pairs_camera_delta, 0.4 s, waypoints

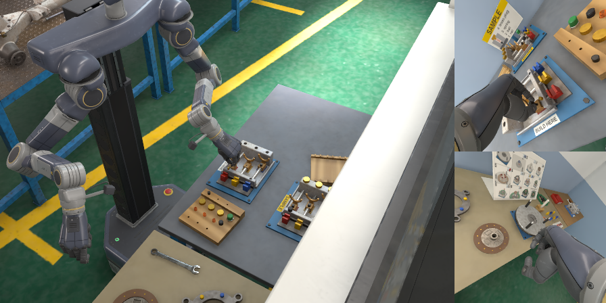R -397 289 1321, 2 70 71, 8 71 -70, 10, tips 18 29 106, 18 65 108, 6 43 74, -10 40 66, -21 39 59. L 16 43 1782, 13 56 81, -84 -37 40, 0, tips 14 -36 124, 16 -55 125, 6 -45 63, -10 -43 55, -22 -42 51. Base. Camera 1358, -2 -70 -71

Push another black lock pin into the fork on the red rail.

R: position x=+1 y=+0 z=+0 rotation rx=-0.1 ry=-0.1 rz=+0.1 grip=+1 thumb thumb_x=+0 thumb_y=+0 thumb_z=+0 index index_x=+0 index_y=+0 index_z=+0 middle middle_x=+0 middle_y=+0 middle_z=+0 ring ring_x=+0 ring_y=+0 ring_z=+0 little little_x=+1 little_y=+0 little_z=+0 | L: position x=+0 y=-4 z=-2 rotation rx=+0.2 ry=-0.2 rz=+0.2 grip=+2 thumb thumb_x=+0 thumb_y=+3 thumb_z=+0 index index_x=+0 index_y=-3 index_z=+0 middle middle_x=+0 middle_y=+0 middle_z=+0 ring ring_x=-1 ring_y=+0 ring_z=+0 little little_x=+1 little_y=+0 little_z=+0 | base forward=+0 left=+0 turn_left=+0.0
